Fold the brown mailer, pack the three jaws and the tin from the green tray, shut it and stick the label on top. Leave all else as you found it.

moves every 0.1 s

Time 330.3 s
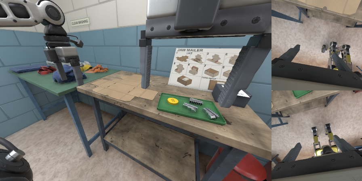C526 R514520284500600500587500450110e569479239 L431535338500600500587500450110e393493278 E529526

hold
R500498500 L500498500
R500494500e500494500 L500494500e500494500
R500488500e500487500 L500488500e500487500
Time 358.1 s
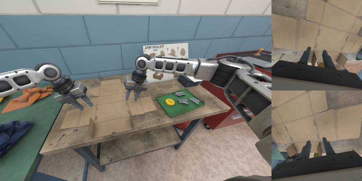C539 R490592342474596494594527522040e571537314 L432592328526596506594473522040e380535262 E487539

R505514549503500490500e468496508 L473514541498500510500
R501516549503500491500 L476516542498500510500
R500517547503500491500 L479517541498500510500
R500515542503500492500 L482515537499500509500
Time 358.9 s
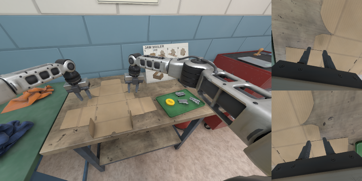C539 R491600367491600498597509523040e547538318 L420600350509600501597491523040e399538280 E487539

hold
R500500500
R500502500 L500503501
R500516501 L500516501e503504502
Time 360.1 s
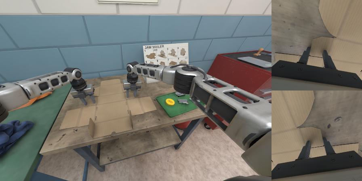C539 R489611367492600498597508523041e542544317 L422611352508600502597492523042e402543282 E487539

R494490499499500507500 L508490502502500493500
R491481498498499511500e512492503 L510482502503501489500
R487476496497499513500 L513477502503501487500
R482477494497499513500 L519477504503501487500
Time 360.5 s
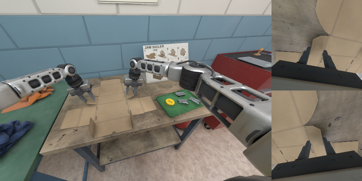C539 R488605367482598496596519522042e547542317 L423605352518598505595481523042e399541280 E487539

R476480493497499512500 L525480505503501488500
R471484492497499511500 L530484506502501489500
R469490491497499510482 L532490507502501490482
R472499492497500510500 L530499506502501490500e504503502
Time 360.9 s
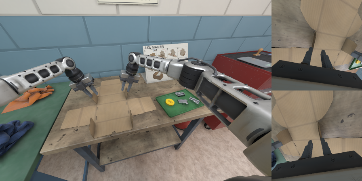C539 R477595365467594494592533522023e546540318 L434595355532594509592467522024e399540281 E487539

R476506493496500510500 L525506505502501489500
R477510494497500510500 L522511504501500489500
R477514494497500509500 L523515505501500490500
R480519495497500509500 L521520504502500491500
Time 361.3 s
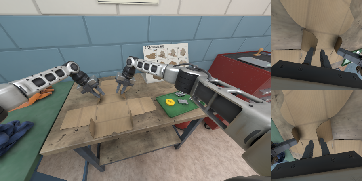C539 R468599362455589490586546520024e544544317 L444600357546588510586453521024e401544281 E487539

R482517495498500510500 L518516505503500491500
R488517496498500508500 L512517502502500492500
R492517498499500506500 L509517502501500494500
R495516499 L506515501
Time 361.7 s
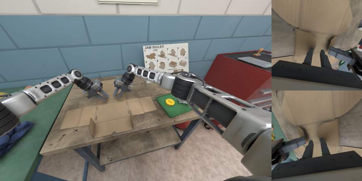C539 R463607361446583488581556519024e542551315 L448607358554583513581444519024e404551281 E487539

R497513499500500501500 L503512501
R498508500 L502509501
R498506500499500499500 L501507501
R500494500500500497500 L499495500499500502500
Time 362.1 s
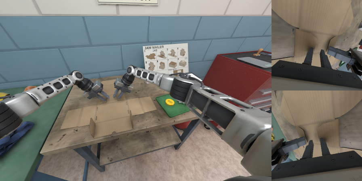C539 R463608362446583488581556519023e540552315 L448607358554583513581444519024e405552282 E487539

R504479501501500494500 L496479499498500506500
R512461503502500492500e508471507 L488461497498500509500e490472501
R520455504503500490500 L480455494498500510500e488465499
R533470504502500489500 L469470489498500510500
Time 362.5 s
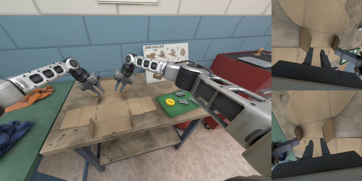C539 R469592362457590491587544521024e543542317 L442592356543590511587456521024e401541281 E487539

R543488504502500490516 L460488484497500510516
R549499504502500490500 L455499481497500510500
R549501503502500490500 L455501480497501510500
R549505502502500490500e529494498 L455505479498501510500
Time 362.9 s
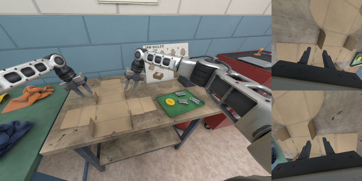C539 R489591363471595494593530522040e556538317 L424591348529595507593470522040e392537275 E487539

R549510502502500490500e529495496 L456510479498500509500
R549514501502500490500e528497495 L457513479497500509500
R547515501502500491500e527498494 L457515479497500510500
R545514501502499491500 L460514480498500510500e486499484
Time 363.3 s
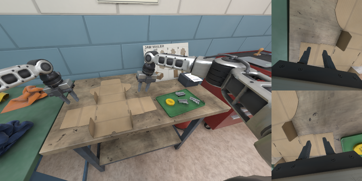C539 R507596364483598497596518522040e568536315 L407596340517598504596482522040e385536267 E487539

R540512501502499492500 L464512482498500508500e488497485
R527508500501500494500 L476508488498500505500
R514505500 L488505494499500503500
L496501499
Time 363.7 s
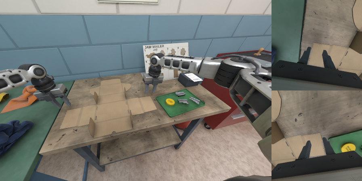C539 R520599364491600498597509523040e574536313 L396599335509600502597491523040e381536263 E487539

hold
hold
R500501500
hold
hold
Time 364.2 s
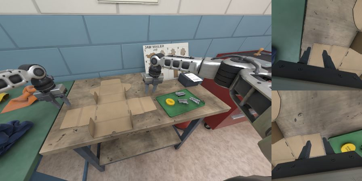C539 R520599364491600498597509523040e574536313 L396599335509600502597491523040e381536263 E487539

R499518501 L500518500
R499534502 L501534500
R498533502 L501533501
R497518500 L502519501
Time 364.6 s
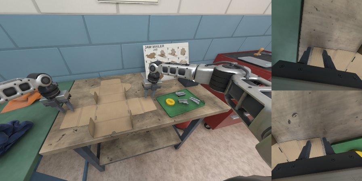C539 R519610364491600498597509523040e572541313 L396610335509600502597491523040e382540264 E487539

R495507498 L505508501
R492503498 L508503502500499500500
R491502498 L510502502
R491500498 L510501502
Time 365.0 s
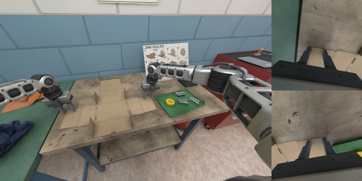C539 R518611364493600498597508523041e571542314 L398611336507600502597493524042e383541265 E487539

R491495498500499503500 L510495502501501496500
R491488498499499506500 L511488502501501494500
R488478497498499509500 L513479503502501491500
R484473496498499510500 L516474504503501489500
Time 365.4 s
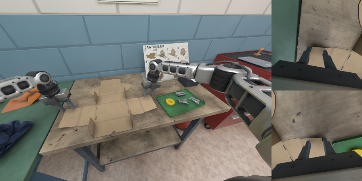C539 R517607364489599498597512523042e572541313 L398607335511599502596488524043e382540264 E487539

R478472494498499510500 L522472506503500490500e498489498
R473474493498499509500 L528474507502501491500
R468478492498499508500 L533478509502501493500
R465484491498499506500 L535485509501501494500
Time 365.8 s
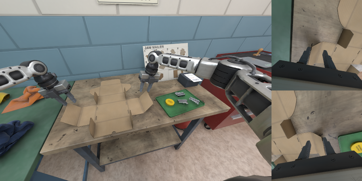C539 R509594363479598496595521523041e572537315 L407594338520598505595479523041e381536265 E487539

R464491491498500505500 L536491509501501494500
R466496491498500504500 L534496509
R468501492e485500503 L533501509501500496500
R475503494e486500503 L526503507
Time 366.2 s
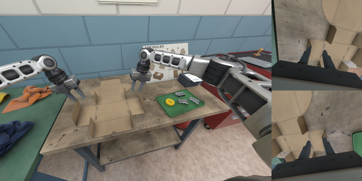C539 R496590359476597495594525523039e565536316 L420590341524597506594475523040e385535268 E487539

R495496499e499497500 L505496502
R516488504500500501460e514494497 L483489496500500499460
R533490508500500500500e523495494 L467491492500500501500
R541501509500500498500e524498493 L459501490500500502500
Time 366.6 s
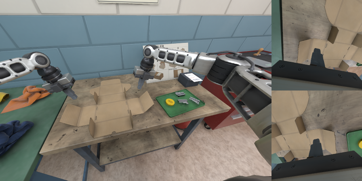C539 R504587361476597495594524523000e569534315 L412587339524597506594475523000e383534266 E487539

R543509511500500498500 L456509490499500503500
R542513511501500497500 L458513489499500503500
R537519509501500496500 L464519490499500503500
R528525507501500496500 L473525493499500504500
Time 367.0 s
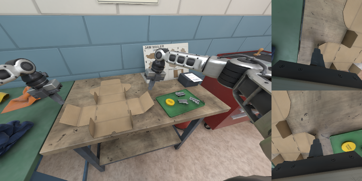C539 R520594365481598496595520523000e577536312 L395594335520598505595480523000e379536261 E487539

R506532502501500497500 L493531499499500504500
R485534497501500497500 L514533504499500503500e507510509
R469528492501500497500 L531529508500500503500e511508515
R464521491501500497500 L536522509500500503500e513506517
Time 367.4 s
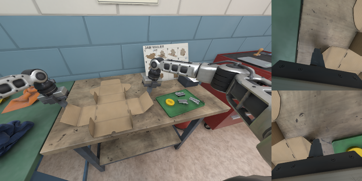C539 R516604365485599498596515522000e573541314 L399604337514599505596485524000e381540264 E487539

R465523490 L537524508499502501500
R474535492498499498500 L528536505
R484533497 L516533504
R488499497 L512499503
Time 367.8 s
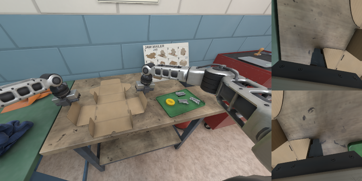C539 R506611361487599497596514523000e566544315 L410612338514599503596486523000e385542268 E487539

R491495497500500501500 L509495502501499499500
R494489500499500502500 L506489503501500498500
R493482498499500504500 L507481502501500496500
R491478497499500506500 L510477502502500495500
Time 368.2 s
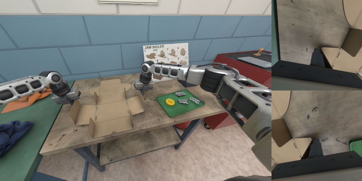C539 R504607361484599496596516523000e566543315 L411607339516599504596483523000e385541268 E487539

R487477497498500508500e504491500 L514477504502500493500
R483477496498499509500 L517478505502501491500
R479480495498499509500 L521481506502501490500
R476485494498500508500 L523485506502500491500e501495501
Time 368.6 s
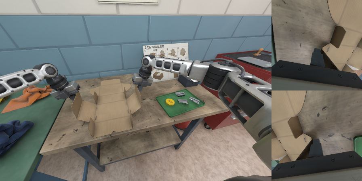C539 R499598360474597494594526523000e567540315 L416598340526596506594474522000e384539267 E487539

R476490494498500505500 L524490506
R481492495 L519492505501500498500
R498501499500500501500 L503500500
R516510504 L483508496
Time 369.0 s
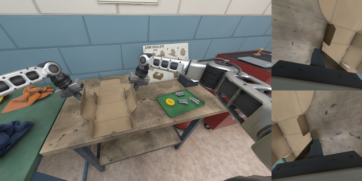C539 R493596358470595493593531522000e565539316 L423596341530595507593469522000e386538269 E487539

R527516507 L472514493
R531514508 L469514493
R534503509 L467504492
R534492506501500500500 L467493494500500501500
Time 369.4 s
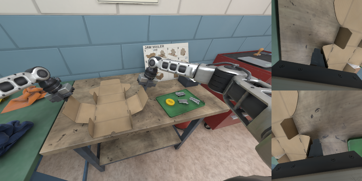C539 R507600361470595493592531522000e572542313 L408600338530595507592469522000e382541263 E487539

R525490490506501499500e533490488 L477488510501500504500
R515494472511501498500e540489483 L490490529501499507500
R510496460514502498500 L506493537501499510500
R510495455516502498500 L520494536502499512500
